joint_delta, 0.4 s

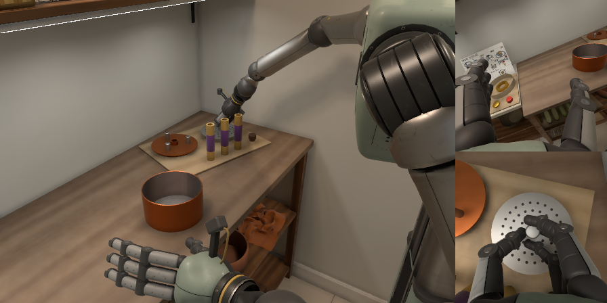R joints 72 60 -112 62 -20 -6 -159, 651 -605 73, 54 -18 -82, -25 -97 5, 18, tips 0 -16 143, 23 -2 143, 0 20 147, -23 -7 143. L joints -35 10 57 131 -63 12 104, 391 377 307, 91 -38 -16, -41 -82 -39, 126, tips 0 76 145, 23 -74 147, 0 -74 147, -23 -74 147. Torso joints 903. Base. Camera 151 740 722, 29 -83 -48, -94 -33 1

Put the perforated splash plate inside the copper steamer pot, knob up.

R509507501510492498499485t500512495i500500500m500483494r500500500 B500500500
